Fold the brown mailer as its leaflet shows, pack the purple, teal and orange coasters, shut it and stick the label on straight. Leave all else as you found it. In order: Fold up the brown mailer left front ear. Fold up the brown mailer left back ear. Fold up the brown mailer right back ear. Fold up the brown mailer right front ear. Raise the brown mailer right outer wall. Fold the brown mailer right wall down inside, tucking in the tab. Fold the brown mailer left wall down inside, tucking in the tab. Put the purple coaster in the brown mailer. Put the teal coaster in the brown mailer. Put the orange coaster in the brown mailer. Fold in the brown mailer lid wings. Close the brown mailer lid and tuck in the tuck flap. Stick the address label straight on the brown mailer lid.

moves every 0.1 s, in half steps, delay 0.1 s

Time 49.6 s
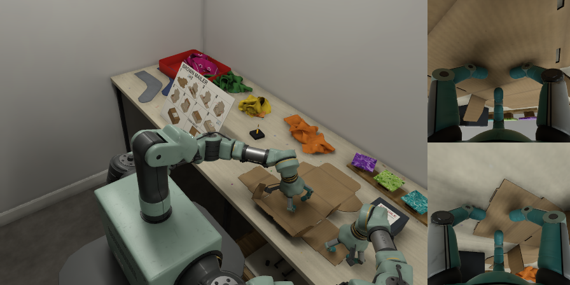C540 R615747403493597522441478578044t500467633i525514632m476514633e595674323 L586747454534594504445516582041t500529633i525486633m476486633e496693470

R492498502537498527500t500509499 Lt500504503
R492496504537496529500t500510498 Lt500504503
R490494504537496527500t500511498
R490494506535496525500t500510498
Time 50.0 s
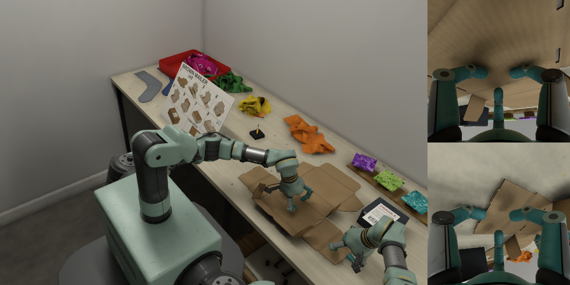C540 R615745402480590539445457572043t500468634i525514632m476514633e595679315 L586747454534594504445516582041t500529633i525486633m476486633e496693470

R488490508529498523500t500510498
R484484511521498517500t500508498 Lt500503503i504497503
R479474519512498510500 Lt500502503
R473464527502498502500
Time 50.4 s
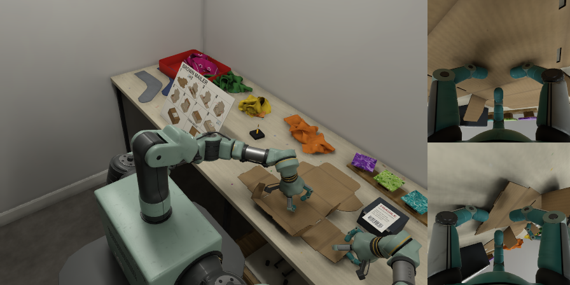C540 R615742402469580552451440563040t500473633i525514632m476514633e594684311 L586747455533594504445516582042t500530633i525485633m476486633e496693470

R467458535494498496500 Li504497502
R463462541490500494500t500503501
R463470543488500492500t500500503 Lt500501502
R471484531t500497504 Li504498502
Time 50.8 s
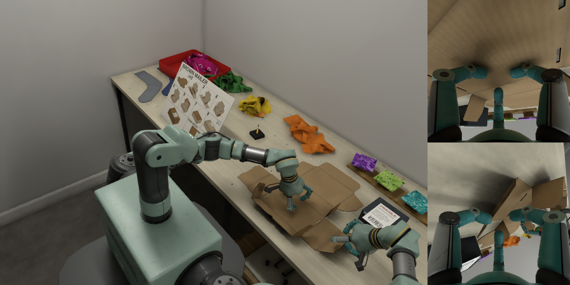C540 R613735406471581551449442564036t500479629i525514632m476514633e595679312 L586747455533594504445516582042t500529633i525485633m476486633e496693470

Rt500495505 Li504499502
R490504504498500500500t500493505
Rt500492505 Li504500502
Rt500491506
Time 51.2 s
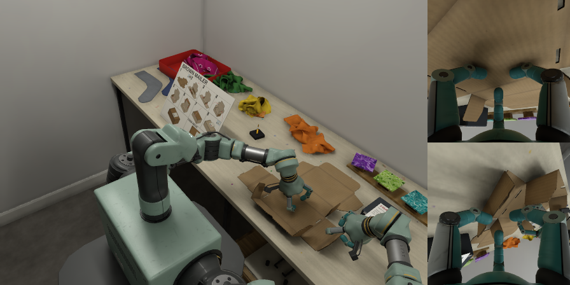C540 R610732410473583548448445566036t500479630i525514632m476514633e595677315 L586747455533594504444516582042t500529633i525484633m476486633e496693470

Rt500491505 Lt500501503i504500502
Rt500491505 Li504501502
Rt500492505
Rt500493505 L494522494498500500500
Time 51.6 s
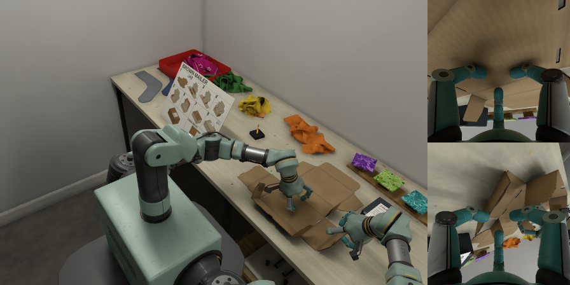C540 R610731409473584548448446566040t500473631i525514632m476514633e595676315 L586747455533594504444516582042t500529633i525484633m476486633e496693470

R492512504t500494505
R500514492496500498500t500488508i507505506m492504506 Li503502502
R515516470488500494500t500481511i509505508m491505508 Lt500500502
R523532459482500489500t500479510
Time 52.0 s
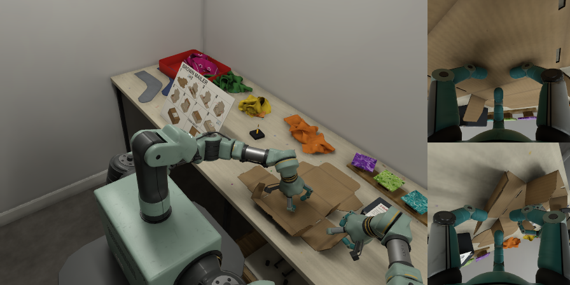C540 R610731409474584547448447566044t500470633i526515633m474515634e595676315 L586747455533594505444516582042t500529633i525485633m476486633e496693470

R519556467482500489500t500490504
R504560490486500490500t500505499
R481548517t500509498 Lt500500502i503503502
R465522543496500496500t500507499
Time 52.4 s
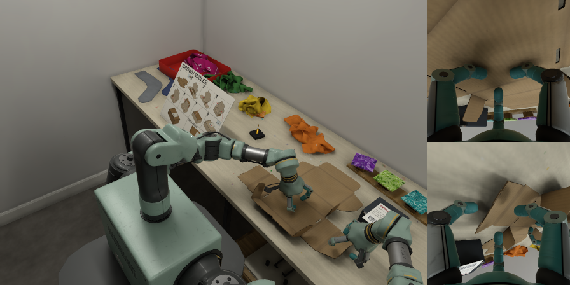C540 R614739403479590538445457571066t500453642i533519640m467519641e595676315 L586747455533594505444516581042t500529633i525484633m476486633e496693470

R456508553496500496500t500504499
R454502556494500496500 Lt500499502i503503502
R454500556494500494500e493496576 Li503504502
R454496554492502494500t500501499e491494576
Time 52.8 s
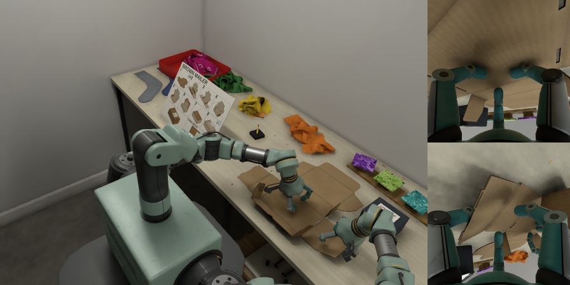C540 R608742411482591536444460572061t500461641i533519640m467519641e595677322 L586747455533594505444516582041t500529633i525485633m476486633e496693470

R458492553492502494500e489490574
R462480545498500500500e490494560
R469462535510498508500t500505499 Li503503502
R473448529521498517500t500508499
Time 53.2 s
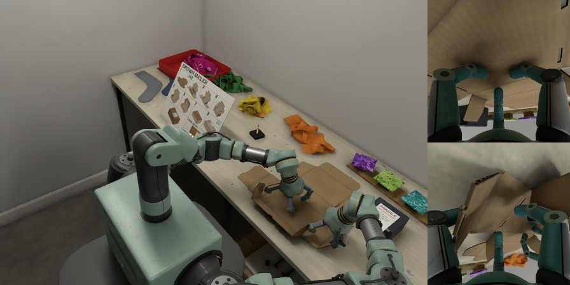C540 R602741419485593532443465574065t500455641i534519640m467519641e594674331 L586747454533594504444516582040t500528633i524486633m476486633e496693470

R477444525527498519500t500507499
R473450529525500519500
R469458537521500517500
R462474545516500513500 Lt500501501
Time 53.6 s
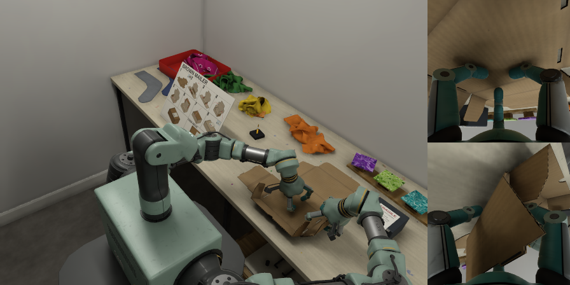C540 R598731425475586545447450568061t500461641i534519640m467519641e595675329 L586747454533594504444516582040t500528633i524486633m476486633e496693470

R458488551514498508500
R463498543510498506500t500504498
R475502527
Li504502502
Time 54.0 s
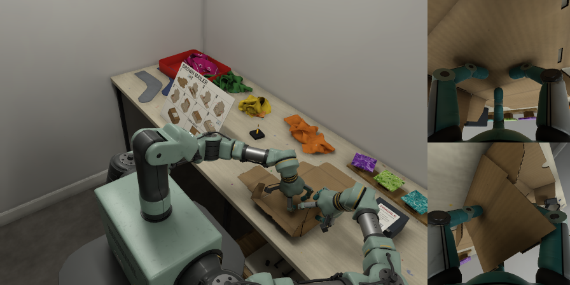C540 R591728433470580552450441563062t500461641i534519640m467519641e594678332 L586747454534594504444516582040t500528632i524486632m476486633e496693470

Lt500501502
Rt500505499i499500500
hold
hold
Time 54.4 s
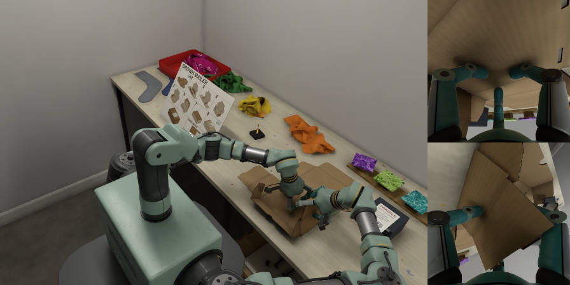C540 R591728434469579552450440562061t500461640i533519640m467519641e593678333 L586747454534594504444516582040t500528632i524486632m476486633e496693470

R519492471498500498500t500502500i493496492m507496492 Lt500502502
R540480441496500496500t500503500i497498499m503498499
R557462420494502496500t500505499i495497499m505497499
R555448422t500505499i497498501m503499501
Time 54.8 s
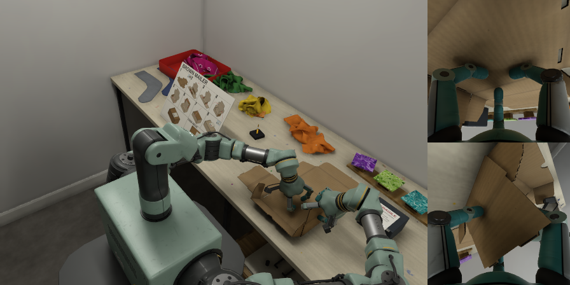C540 R595726429470581551449441563054t500463640i529517637m471517637e594677330 L586747454534594504444516582040t500528632i524486632m476486633e496693470

R546428436494500496500t500505497i496497498m504498498
R534414451490500494500t500504497i496497498m504498498 L492514498
R515400474482500487500t500504497i497498498m504498498 L492484498i504501503
R496402500477502481500t500503497i496498497m504498497 L492448498
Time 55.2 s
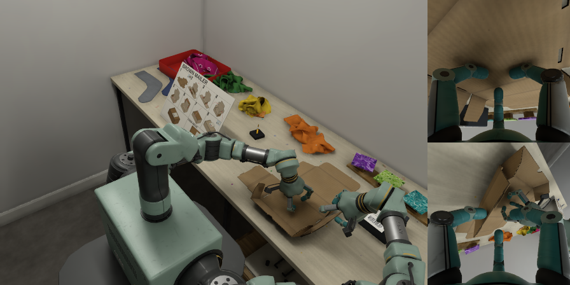C540 R603713418473583548448445566044t500469637i525514636m475515636e596668321 L586747454533594504444516582040t500528632i524486632m476486633e496693470

R463434541477504473500t500500497i501501497m498501496 L492412498
R433476574483504467500t500500497i501501498m499500497 L494392502500502498500t500499499i498499499
R434506570491504474500t500500499i501501499 L494420506500504500500i497499498
R461510541t500501499i501500500 L496458506i497499498
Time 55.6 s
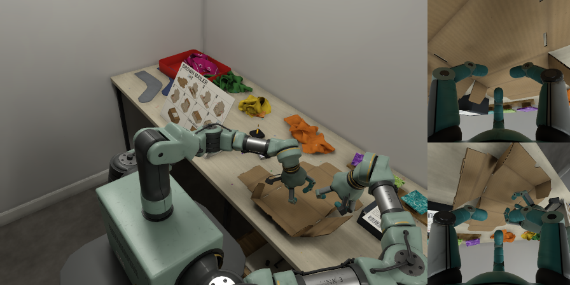C540 R598703425487592538442462572041t500470633i524514633m475514633e594655329 L586733454534594504445516582042t500529634i527487634m476486633e497685472

hold
R498502498500500500500
hold
hold
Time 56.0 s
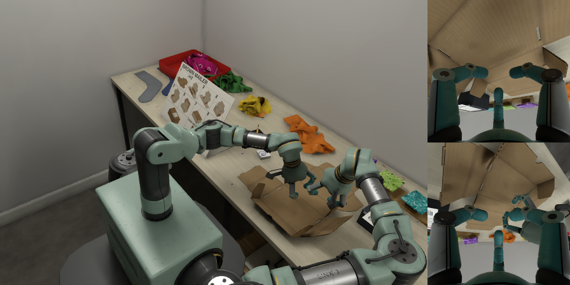C540 R596704428491593537442465573041t500471633i525514633m475514633e593653334 L586730455533594503446516582041t500529633i525486633m476486633e497682473

hold
R469508529496502490500 L493478520502508500500
R444516560495504478500 L493458544502518502500
R419530587491506470500 L491454574506530504500
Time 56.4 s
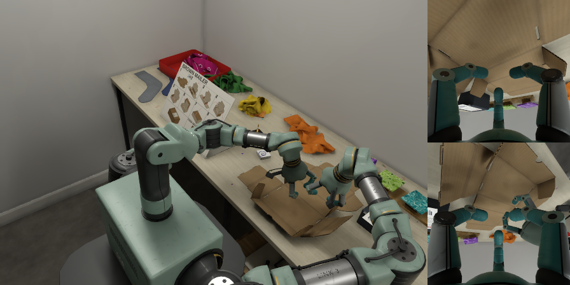C540 R594705430494593536441467574041t500471633i525514633m475514633e593653335 L586729457533594503448516584041t500529633i525486633m476486633e497682473

R419540589491506468500 L491472592506536506500
R436566568493504476500 L493488602508542506500
R461588543497502484500 L495494602508544506500
R483606515 L495492600508544506500
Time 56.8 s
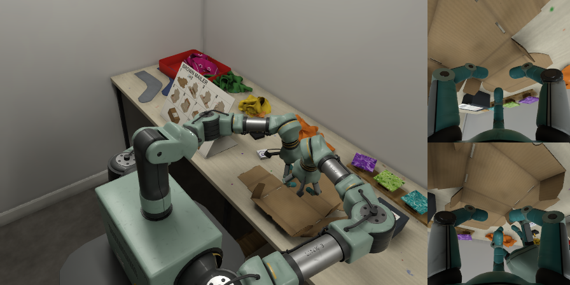C540 R582713445511594531439482577041t500471633i525514633m475514633e587651354 L585724473530596499467511594041t500529633i525486633m476486633e495674476

R494610502 L495494592508542506500
R498608494 L494494562506528504500
R496606496
R496600496
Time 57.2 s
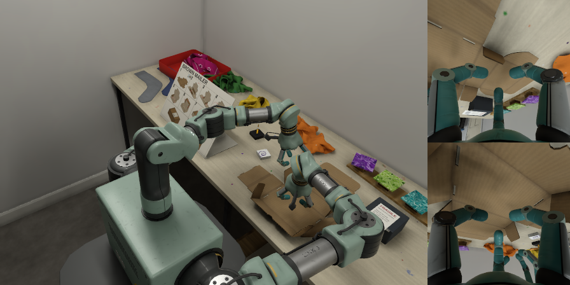C540 R581732446513594531439483577041t500471633i525514633m475514633e586662358 L585723488525597496488507599041t500529633i525486633m476486633e497669475

R496590496 L494498496502500500500
R498572496 L494500496
R498554498
R498532496
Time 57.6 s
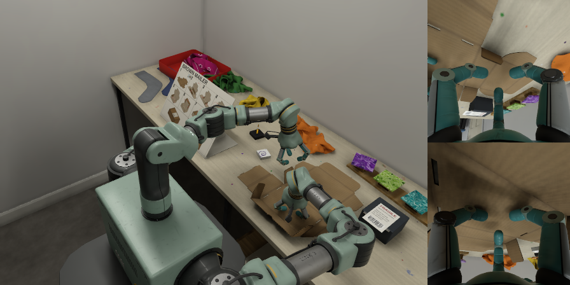C540 R581747446513594531439483577041t500471632i525514633m475514633e585674358 L584723489525597497489506599041t500529633i525486633m476486633e497669475

Rt500500501
hold
Rt500499503
hold
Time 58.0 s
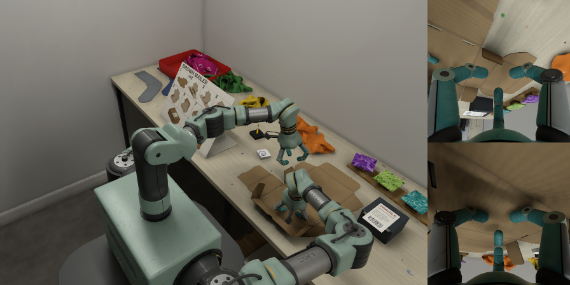C540 R581747446513594531439483577040t500473631i524515631m475514633e585675359 L584722489525597497489506599041t500529633i525486633m476486633e498669474

hold
Rt500498504
Rt500497504i502498503 L496502494
hold
Rt500497504
Rt500497504i503498503
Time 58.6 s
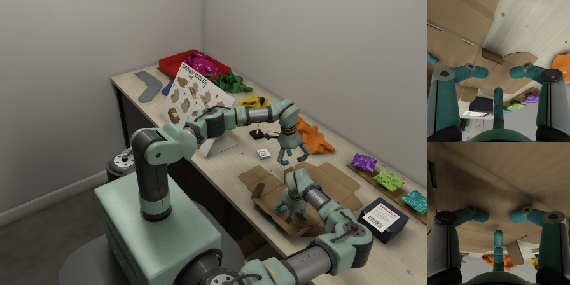C540 R581747446513594531439483577040t500473632i524515632m475514633e585675359 L584723488525597497489506599041t500529633i525486633m476486633e498669474

Rt500496505
Ri503498503
hold
Lt500497500i500500502m503502502
Rt500496504i504498502 Li508495503
Lt500498500
Li508495503m500501502
Rt500495504 Li508495502m499500502
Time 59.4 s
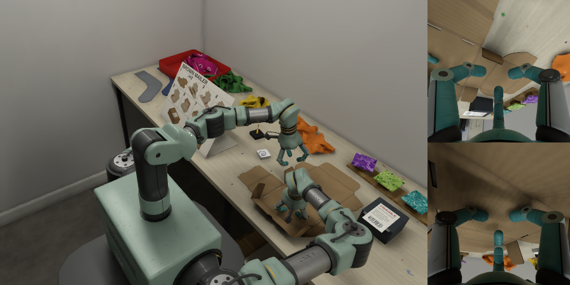C540 R581747446513594531439483577040t500472632i524514633m475514633e585675359 L584723488525597497489506599041t500526633i530483636m478487634e498669474

Li508495501m499499502
Li509495501m499499502
Ri505498502 Li509495501m498499502
Li509495500m498499502
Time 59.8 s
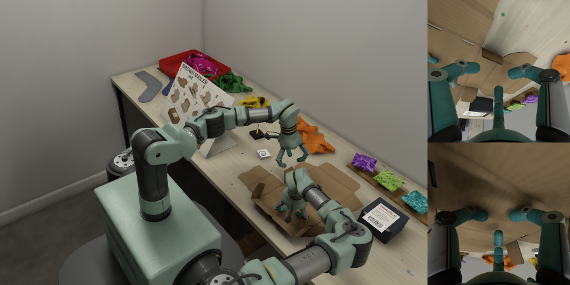C540 R581747446513594531439483577040t500472632i524514633m475514633e585675359 L584723488525597497489506599048t500526633i538478637m477487636e498669474

Li509495500m498499502
Rt500495505i505499502 Lt500501501i509495500m498499502
Lt500501502i507496500m498499502
Lt500502504i506496500m498499502
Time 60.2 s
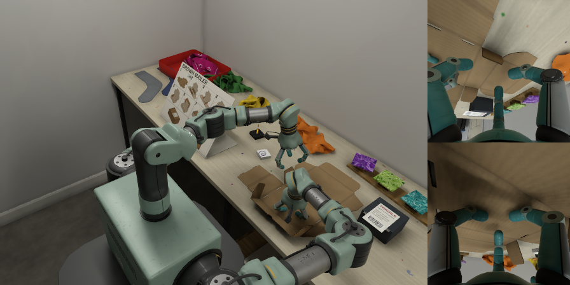C540 R581747446513594531439483577040t500472632i524514633m475514633e585675359 L584723488525597497489506599059t500526633i549472638m475486639e498669474

Lt500503505i504497501m498499502
L496514496t500505507i506496502m496498504
Ri506499502 L498534498t500505506i505497501m496498503
L498554498t500506505i506497501m496497503
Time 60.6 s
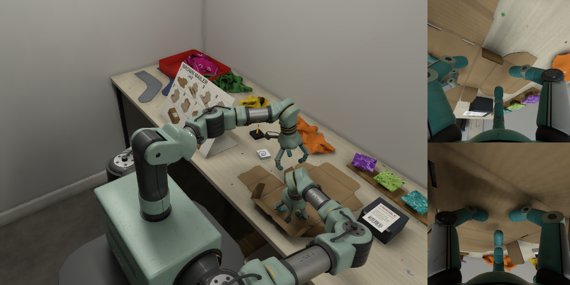C540 R581747446513594531439483578040t500472633i524514633m475514633e585675359 L584723488525597497489506599069t500530639i556467639m472484642e498669474

L498562498502500498500t500506504i506497501m496497503
Rt500494505 L496554498t500506504i505497501
Li505497501
Lt500502501i506497500
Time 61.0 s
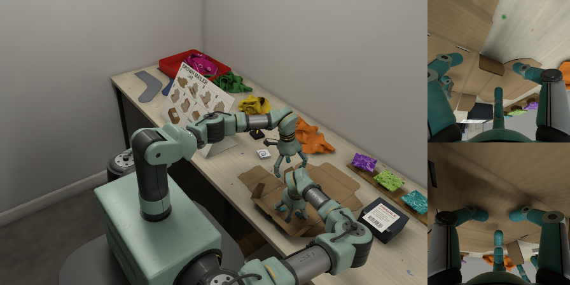C540 R581747446514594531439483578040t500472632i524514633m475514633e585675359 L585731489526597497489506599082t500536645i563464640m467481646e498675473

Li506497500
L496500494i506497499
Ri506500502 Li506496499
Li506496499
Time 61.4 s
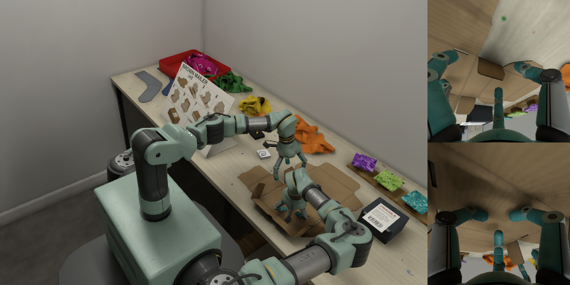C540 R581747446514594531439484578040t500472633i524514633m475514633e585675359 L585734489526597498489505599090t500539647i569460641m466480646e498676473

Ri507500502 Li505497499
Rt500493505 L496502496i505497499
Li505497499
Li505497498
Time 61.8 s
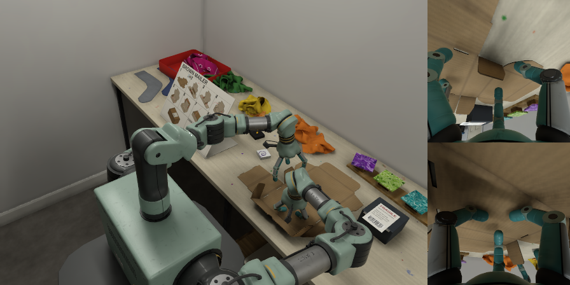C540 R581747446514594531439484578040t500472632i525514632m475514633e585675359 L585734489526597498489505599095t500539647i577456639m466480646e498676473

Li505497498
Ri506500503 Li505497498
Li505497498
Lt500490500i505497498m509506500
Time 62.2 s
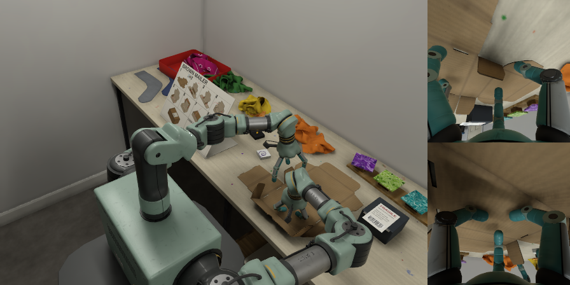C540 R581747446514594531439484578041t500472632i525514632m475514633e585675359 L585734489526597498489505599100t500539647i582453637m466480646e498676473

Rt500493505 Lt500492504i505497497m507504502
Ri506501503 Lt500490503i505497497m507504503
Lt500487501i505497496m508505501
Lt500482497m510506499
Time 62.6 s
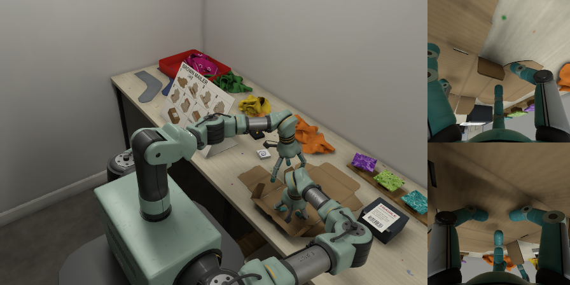C540 R581747446514594531439484578041t500472633i525514632m475514633e585675359 L585734489526597498489505599095t500531649i589448634m472484648e498676473

Lt500482496m512507498
Lt500482495m511507498
Lm511506498
Lt500492498m511506497
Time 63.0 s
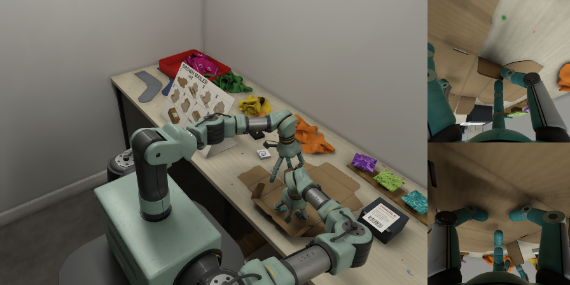C540 R581747446514594531439484578041t500472633i525514632m475514633e585675359 L585734489526597498489505599075t500510646i593446631m484491647e498676473

Rt500492505 Lm512507496
Lt500495498m513507494
Ri506502503 Lt500493496m512507494
Lt500492496
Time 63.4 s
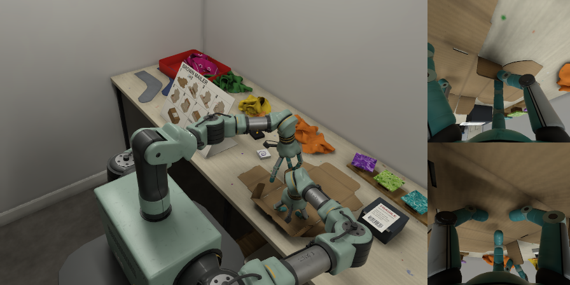C540 R581747446513594531439484578041t500472632i525514632m475514633e585675359 L585734489526596498489505599067t500505645i593446631m490494647e498676473

Lt500491495
Ri506502504 L492500494500502502500t500490495
L484494489496508506500t500490494
L473488483492516510500
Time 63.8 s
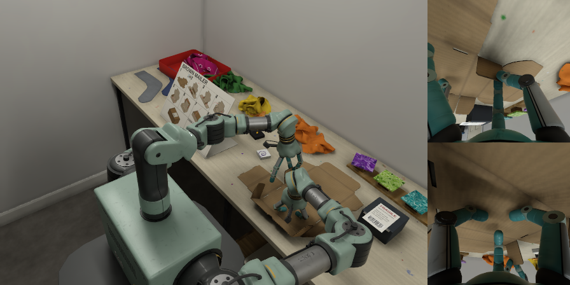C540 R581747446513594531439484577041t500472632i525514632m475514633e585675359 L585734489526597498489505599066t500504645i593446631m491493647e498676473

L463486479488520512500
Ri506503504 L459490475490522514500
L459494471493522516500
L459498467497522518500
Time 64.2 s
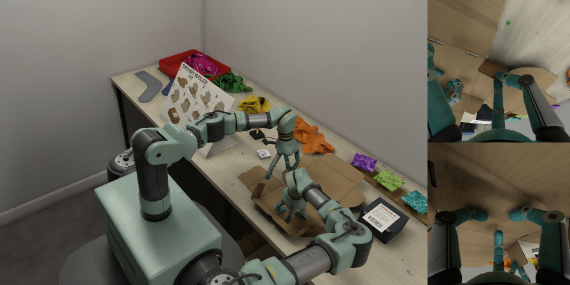C540 R581747446513594531439483577041t500472632i525513633m475514633e585675359 L582732487521597491497509600066t500503645i593446631m490493647e498673474

L459502467501520516500
L459510467504518514500
L461516469508516512500
Ri506504504 L463522469512512510500
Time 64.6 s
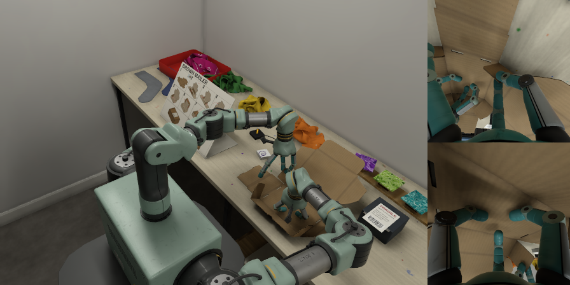C540 R581747446513594531439483577041t500472632i525514633m475514633e585675359 L575730482510599489510510599066t500503644i593446631m490493647e497671475

L467526469516506507500
L469530469518500503500
R498522496 L471534471520494499500
L475536473520492499500
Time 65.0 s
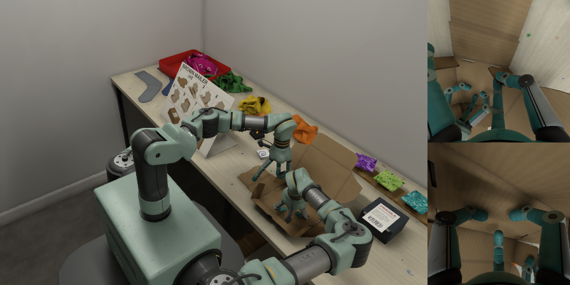C540 R581747446513594531439483577041t500472632i525514633m475514633e585675359 L570733478507600497515502599065t500502643i593446631m491492647e493672478

L483532481512492502500
L492524490502496508500
L498516498496498510500
Ri506505504
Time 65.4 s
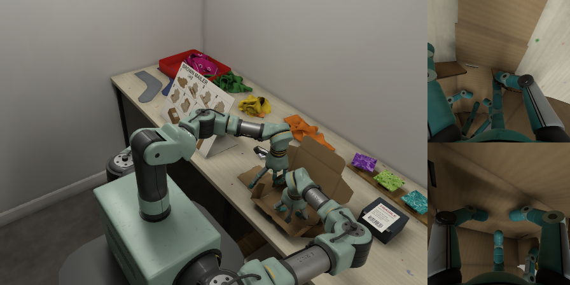C540 R581747446513594531439483577041t500472633i525514633m475514633e585675359 L567737475507600506511494599065t500501643i593446631m491491647e491674479

hold
hold
R496482494
R494442492e502464504
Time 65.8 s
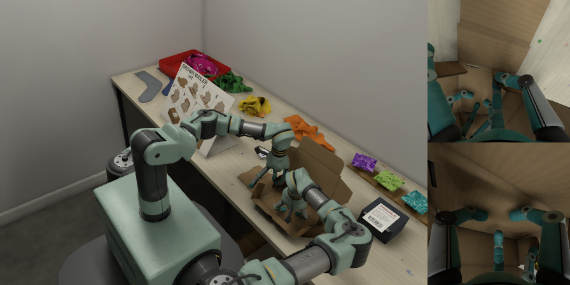C540 R581747446513594531439483577041t500472633i524514633m475514633e585675359 L567737474504600503511496599065t500501643i593446631m491490647e492674478

R488404488502498498500t500494503
R479390483502492492500t500503498i497498498 Lt500504502
R457420469503482484500t500506496i495496497 L494504496t500506503
R443460458503474478500t500506496 Lt500507503
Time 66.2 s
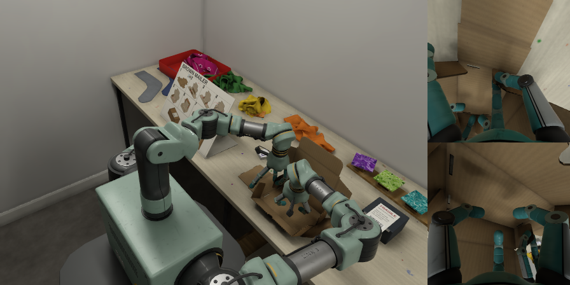C540 R579734445514594532437484576049t500465637i530518636m475514633e586665357 L567738475504600503511496599065t500501643i593446631m492490647e492673478

R436496452501468472500i497498498 Lt500502500
R434510452501464470500 Lt500495497
R434516452501464470500 Lt500488494
R434518450501464472500
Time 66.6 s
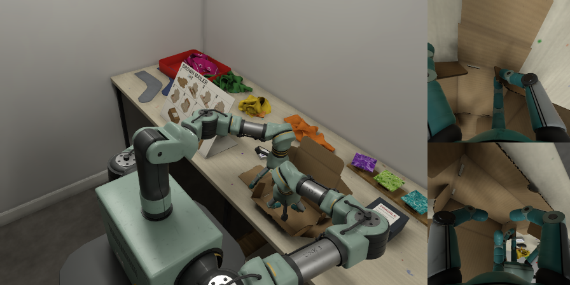C540 R570730438522591536423494564041t500471633i525514633m475514633e587658355 L567738475504600503511496599066t500510646i593446631m495496645e492674478

R434518450501466472500e491496516
R438516454501468472500e489494522
R455512466503478480500e494498514 Lt500492496m507508495
R475506483500488490500
